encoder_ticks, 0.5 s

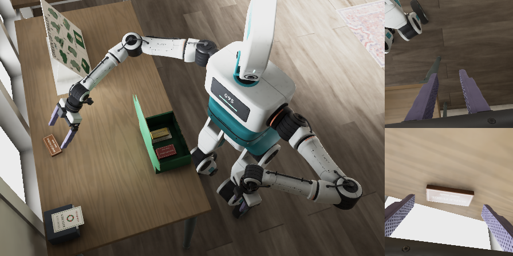R joints 89 53 -107 61 85 -40 23, 691 -485 65, 58 -9 -81, 15 99 0, 128. L joints 122 72 -116 132 100 -88 37, 329 290 152, 0 0 -100, 34 94 0, 40. Torso joints 341. Base. Camera 867 493 1514, -39 -36 -85, -74 66 6
3060,2649,825,2737,3014,1595,2309,128,3440,2871,733,3547,3191,1051,2468,40,341,0,0,2048

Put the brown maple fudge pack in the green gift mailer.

2947,2509,900,2467,3135,1629,2123,128,3441,2871,733,3547,3191,1050,2469,40,341,0,0,2048
